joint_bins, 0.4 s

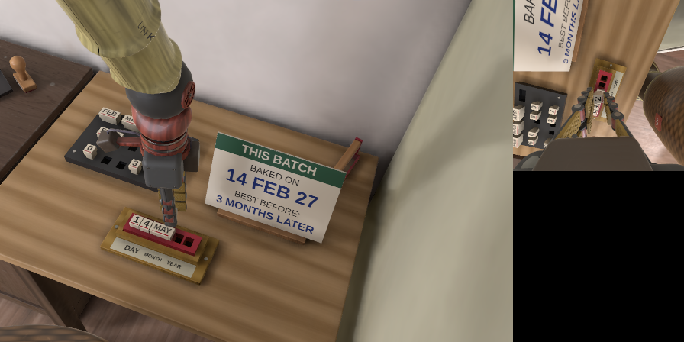R joints 23 4 36 115 0 25 70, 401 -156 109, -1 0 -100, -100 6 1, 19. Torso joints 250. Camera -30 -222 785, 60 -10 -79, -5 -100 8

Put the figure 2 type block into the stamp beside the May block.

134 132 134 128 131 117 176 1 128
